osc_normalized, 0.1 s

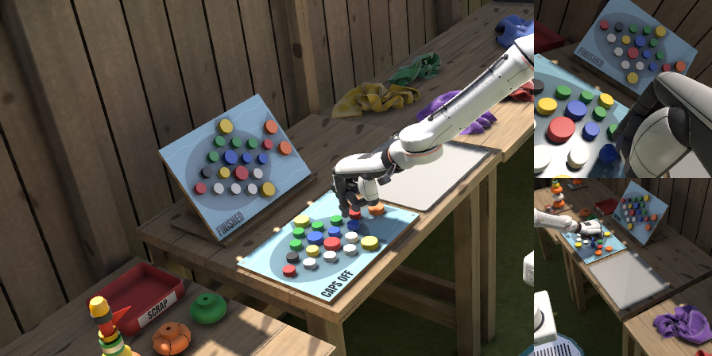R 531 408 877, 24 14 -96, 94 22 27, 0, tips 30 62 114, 25 65 176, 9 62 105, -14 57 94, -31 55 85. Base. Camera -575 1289 1764, 75 -46 -47, -58 -80 -16

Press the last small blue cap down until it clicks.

[-0.025, -0.002, -0.034, 0.000, 0.000, 0.000, 1.00, 0.000, 0.000, 0.000, 0.000, 0.000, 0.000, 0.000, 0.000, 0.000, 0.000, 0.000, 0.000, 0.000, 0.000, 0.000, 0.000, 0.000, 0.000]
